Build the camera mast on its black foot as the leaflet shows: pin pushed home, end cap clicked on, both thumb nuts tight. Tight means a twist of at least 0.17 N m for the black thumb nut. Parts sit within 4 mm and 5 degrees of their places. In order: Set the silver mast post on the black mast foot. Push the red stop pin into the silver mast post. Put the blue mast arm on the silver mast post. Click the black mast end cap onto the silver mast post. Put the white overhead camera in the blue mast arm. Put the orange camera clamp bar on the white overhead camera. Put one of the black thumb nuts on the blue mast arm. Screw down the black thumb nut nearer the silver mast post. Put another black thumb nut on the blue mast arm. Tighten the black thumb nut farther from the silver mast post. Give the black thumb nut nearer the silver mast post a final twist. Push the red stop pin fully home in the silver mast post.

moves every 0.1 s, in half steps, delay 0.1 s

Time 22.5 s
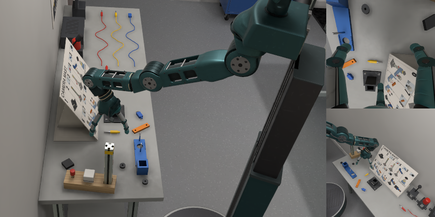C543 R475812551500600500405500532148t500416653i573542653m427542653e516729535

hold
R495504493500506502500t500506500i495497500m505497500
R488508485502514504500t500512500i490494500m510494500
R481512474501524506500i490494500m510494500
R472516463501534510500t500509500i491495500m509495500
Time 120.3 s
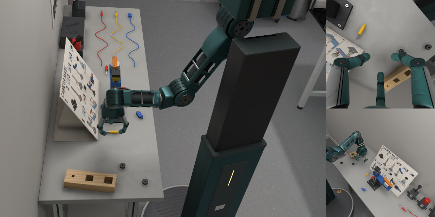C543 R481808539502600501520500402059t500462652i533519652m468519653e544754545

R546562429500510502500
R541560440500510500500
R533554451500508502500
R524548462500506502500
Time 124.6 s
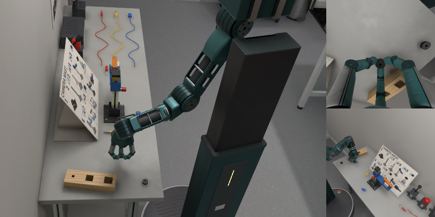C543 R490825525500600500510500400019t500481652i515509652m485508652e548754539

R452426585
R452428589500502498500
R450430591
R452432593
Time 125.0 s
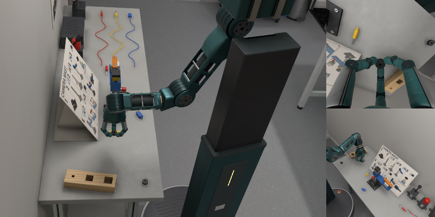C543 R481809542502600500509499400019t500481652i515509652m485508652e544754546

R453434595500500500500i491494495m509494495
R453436595
R455436598
R459438600
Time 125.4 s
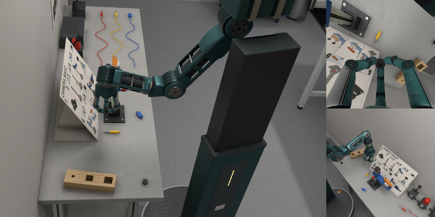C543 R472797559502600499508499400019t500481652i515509652m485508652e535750553

R463440603
R468442605
R474444610500500500500
R488452613t500508496i492494496m509493495
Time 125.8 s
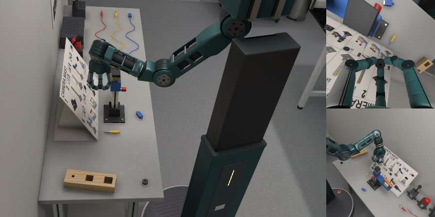C543 R462782583502600499509499400019t500481652i515509652m485508652e526743562

R502460613i492494496m509493495
R524476609i492494496m509493495
R541488599500498500500i492494496m509493496
R551504582i491494496m509493496
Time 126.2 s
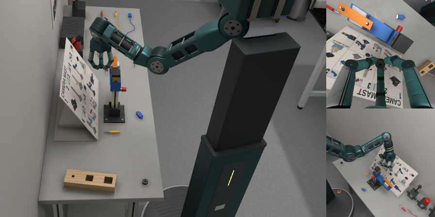C543 R462774607503600498509498400019t500481652i515509652m485508652e523738574

R551512566i491494496m509493496
R545520547500498500500i491494496m509493495
R535522532i491494496m509493495
R520522516i491494496m509493495
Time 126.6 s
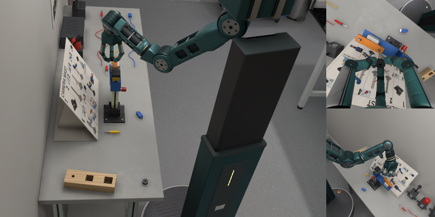C543 R473776622503600498510498401019t500481652i516509652m485508652e529742581

R510518505i491494495m509493495
R502512500i491493495m509493495
Ri491493495m509493495
Ri492494496m509493495
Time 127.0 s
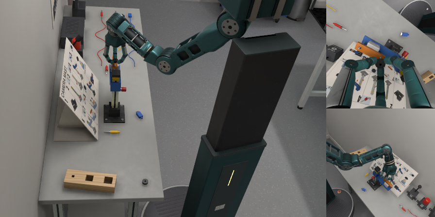C543 R475780624503600498510498401019t500481652i515509652m485508652e532744581

Ri492494496m509493495
Ri492493495m509493495
Rt500508497i492493495m509493495
Ri492493495m509493495
Ri492493496m509493495
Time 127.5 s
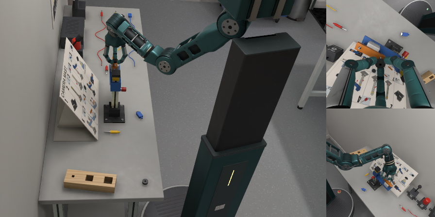C543 R475780624503600498510498401019t500481652i515509652m485508652e532744581

Ri492493496m509493495
R500502500i492493496m509493495
R500504500i492493495m509492494
R502506500i492493495m509492494
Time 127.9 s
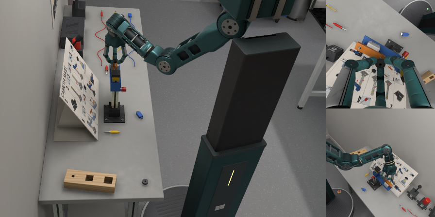C543 R475780624503600498510498401019t500481652i516509652m485508652e532744581

R502506500i492493495m508492494
R500508500i492493495m508493495
R500510500i492493495m508493495
R500512500i492493496m508492496
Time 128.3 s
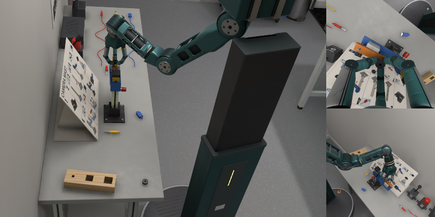C543 R475782624503600498510498401019t500481652i515509652m486508652e532744581

R500512500i492493496m508492495
R500512500i492493496m508492495
Ri492493495m508492495
Ri492493495m508492495
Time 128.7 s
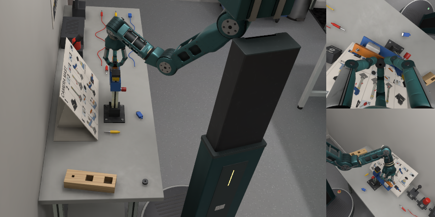C543 R475784624503600498510498401019t500481652i516509652m486508652e533745581

Ri492493496m508492496
Ri492493496m508492496
Ri492493496m508492496
Ri492493496m508492495
Ri492493496m508492495
Ri492493496m508492495
Ri492493496m507492496
R502504500t500509496i492493496m507492496
R502506500500508500500i492493496m507492496
R500506500500532500500i493493496m508492495
R500504500500554498500t500508496i493493496m508492495
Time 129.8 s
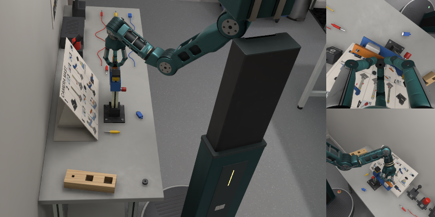C543 R475784624502600498506498400019t500482652i515509652m485508652e533745581

R500504500500564498500i493493496m508492495
R500506500500566498500i493493496m508492495
R500504500502566498500i493493496m507492496
R502504498502558496500i493493496m507492496
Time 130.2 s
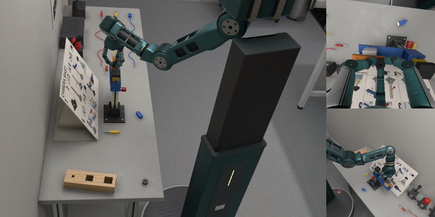C543 R475784624502600498462498408019t500481651i515509652m486508652e527740582

R502504498500536498500i493493496m507492496
Ri493493497m507492496
Ri493493497m507492496
Ri493493497m507492496
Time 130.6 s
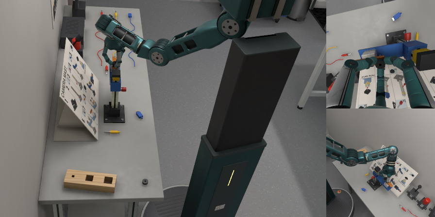C543 R475784624502600498443500418019t500481651i515509652m486508652e524736584

R500504500t500505498i496495497m505495497
R500502500t500501499i499499499m501499499
R500500502500500500500t500499500i501500500m499500500
Rt500499500i501501500m499501500
Rt500498500i502501500m498501500
Rt500497500i502501500m498501500
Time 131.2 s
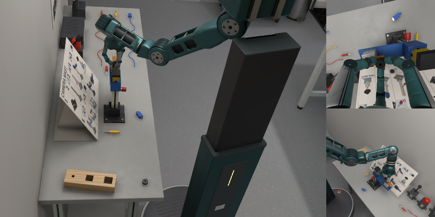C543 R475784624502600498443500418022t500480652i517510652m484509652e524736584

R500498500t500496500i503502500m497502500
R500498500t500499500
Rt500499500i503501500m496502500
hold
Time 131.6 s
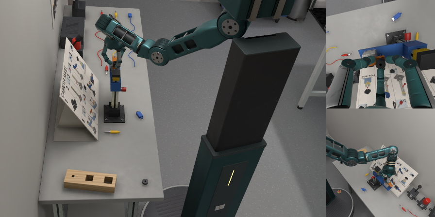C543 R475784624502600498443500418029t500477652i520511652m481511652e524736584

Rt500498501
hold
hold
R500482500t500503500i497498500m502499500
R500466500500494502500t500505500m507496500
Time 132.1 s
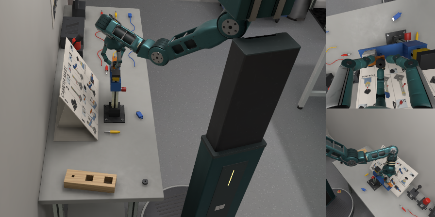C543 R475784624502600498443500418033t500475652i521512652m479512652e524736584

R500472500498468502500t500505500i496498500m508496500
R502490500498440502500t500505500i496498500m504498500
R504498500500424502500t500505500i496498500m503498500
R502500500500422502500t500504500i496498500
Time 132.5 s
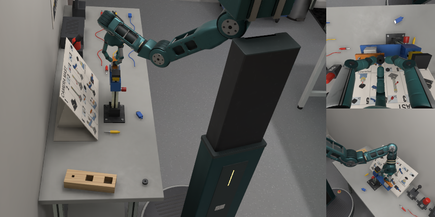C543 R475779624501600497462498407021t500480652i517510652m485509652e526738583

R502500500500422502500t500502499i497498499m503498499
R502500500500422502500t500508496i490494494m511493494
R502500500500422502500t500501499i499499499m501499499
R502502502498422502500t500505498i494496497m506497497
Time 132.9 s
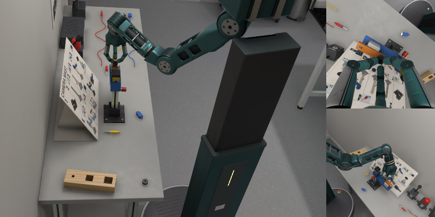C543 R476779624502600498518498402011t500486651i512507651m489507651e533745581

R500510500498420502500t500507497i491495496m508495496
R502520500500434504500t500509496i489493494m511494494
R502520500500502502500t500495503i506503504m494504504
R502516500500576498500
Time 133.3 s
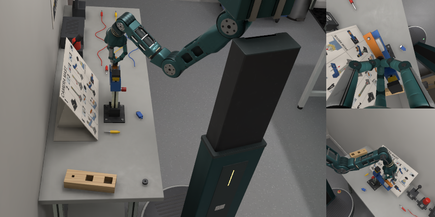C543 R476781624501600498567498425000t500491649i507504648m494503648e539749582

R500514498500616496500t500492504
R500514498500626496500t500492504i506504503m493504503
R500512500501626494500t500491505i507504504m492504504
R502506500501610494500t500490505i508505504m492505504
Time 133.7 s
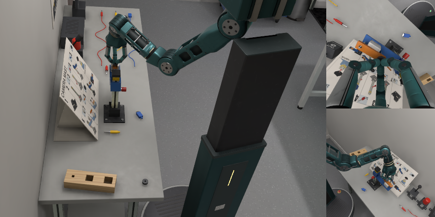C543 R476781624500600498506498400003t500490650i508505650m492505650e533744581

R502500500500528496500t500490505i508505504m492505504
R504496500500438498500t500490504i508504504m496502502
R504496500498390502500t500491504m501499500
R504498502500380504500t500501499i502501501m503498499
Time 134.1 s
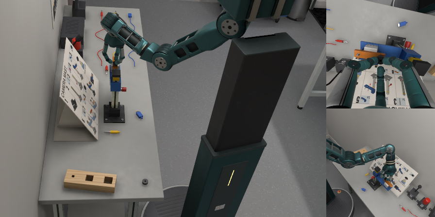C543 R475780624501600497484498401019t500481654i514508653m484509654e529742582

R504504502500378504500t500505498i497499499
R502512500500394504500i496498498
R500514500500476502500
R502516500500566498500t500502499
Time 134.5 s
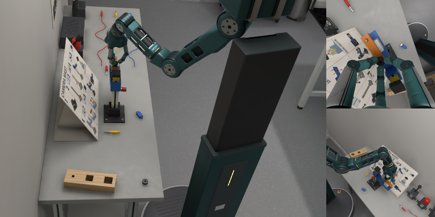C543 R476781624501600498563497422017t500483653i515509653m486508653e539748582

R502514500500614496500
R500512498501624494500i498499499
R500508498501626494500
R502502500503610494500t500502499i497498499
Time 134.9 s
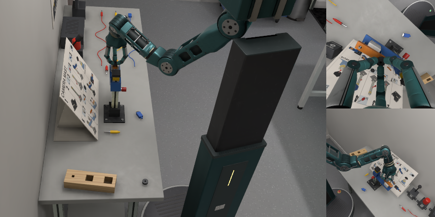C543 R476782624500600497506497400016t500484653i515509653m487508652e533744582

R502496500502528496500t500503499
R500492498500438500500
R502492498500390502500i497498499
R504496500500378502500
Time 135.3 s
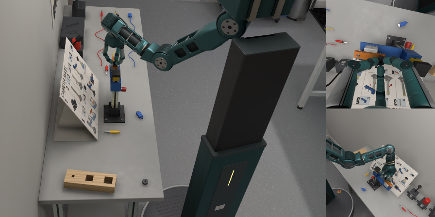C543 R475781624501600497484497401014t500485652i514508652m487508653e530742582

R504504502500378502500t500499501
R502512502500394504500i501500501
R500516502500476502500
R502516500500566498500t500499500
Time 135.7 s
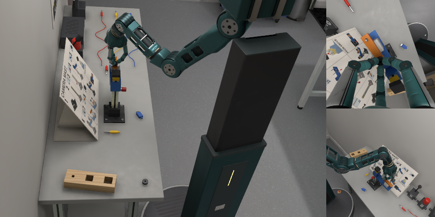C543 R476781624501600498563498422012t500486652i512507652m487508653e539748582

R500516498500614496500i502501501
R498516498500624496500t500499500
R498512500501626494500t500499500i503502501m501500499
R500506500501610494500i503502502
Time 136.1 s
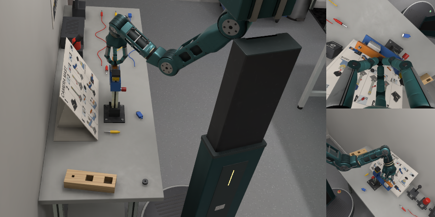C543 R476781624500600498506498400012t500485652i512507651m486508653e533745581

R500498500500528496500i504502502
R500492500500440500500t500498501
R504494500500390502500t500499501i503502502
R506496501500380502500
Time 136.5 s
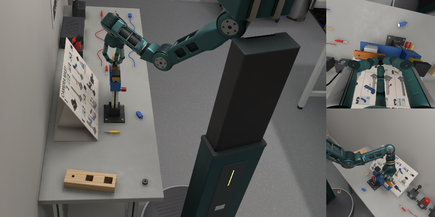C543 R475781624501600497484497401015t500484652i514508652m487508652e529742582

R506504501500378502500t500501500i499499500
R502512502500394504500i498499499
R500516502500476502500
R500516500500566498500m500500501
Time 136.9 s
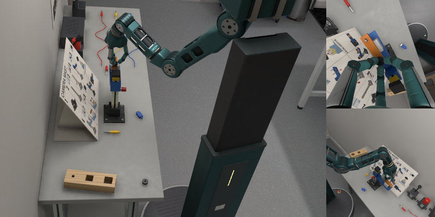C543 R476781624501600498563498422015t500485653i515508653m487508652e539748582

R500514498500614496500
R500514498500624496500
R500510500501626494500i498499500
R500504502501610494500i498499499
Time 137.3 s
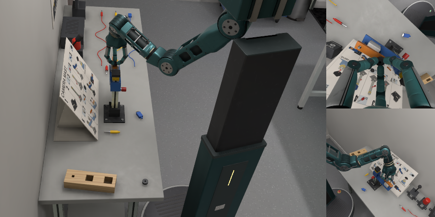C543 R476781624500600497506497400014t500484653i514508653m488507652e533745581

R502498502500528496500
R502492500500438498500
R502492500500392500500i498499499m499501501
R504496500500380502500
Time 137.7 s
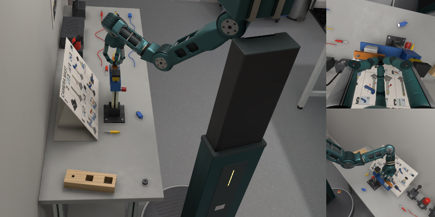C543 R475781624501600497484497401014t500485653i513508652m487508653e530742582

R504506500500378504500i500500501m500500499
R502514500500386504500i501500500
R500510502500428502500
R500508500500472502500
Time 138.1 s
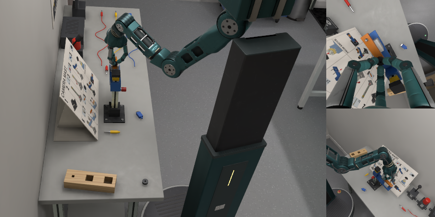C543 R476781624501600498564498423014t500485652i513507652m486508652e539749582

hold
Rt500499500m501499500
R502506500498510498500
R502510500498550496500i500500501
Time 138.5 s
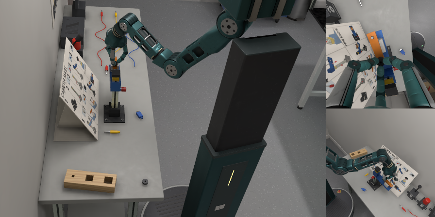C543 R475781624500600499574499432014t500485652i514508652m486508652e540749582

R502514498498594496500t500499501
R502514498500620496500
R500514498501626494500t500499501m501499501
R500510498501626494500
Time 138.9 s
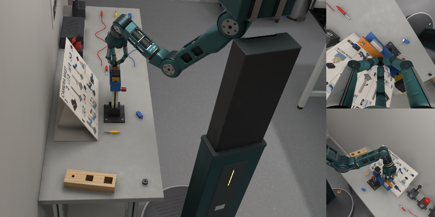C543 R476782624500600498528498404014t500485652i513508652m486508652e536747581

R500504500501610494500
R500498500500528496500
R502492500500438498500t500499501
R504494500500390500500
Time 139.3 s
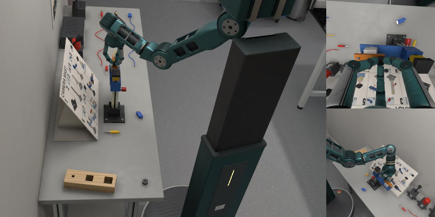C543 R475781624500600497467498406014t500484653i514508653m487507653e527740583

R506498501500380502500
R504506500498378504500t500501499m500500499
R502512500500394504500
R500514502500476500500
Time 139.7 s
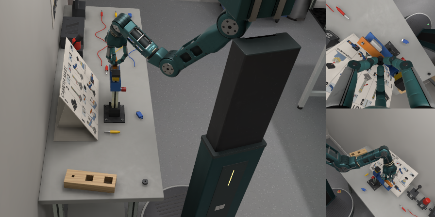C543 R476781624501600497548497412014t500484653i514508653m488507653e537748582

R502518500500566498500i499500499m499501500
R502516500500614496500
R502514498501624494500m499501501
R500510500501626494500
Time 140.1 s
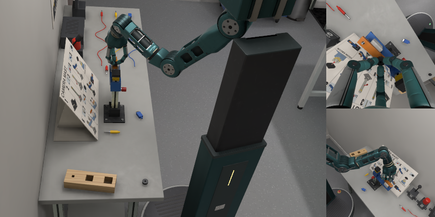C543 R476781624500600498528498404014t500485652i514508652m488507651e535746581

R502504500501610494500m498501502
R502498500500528496500
R502492500500438498500m498501502
R502492498500390502500i499499500
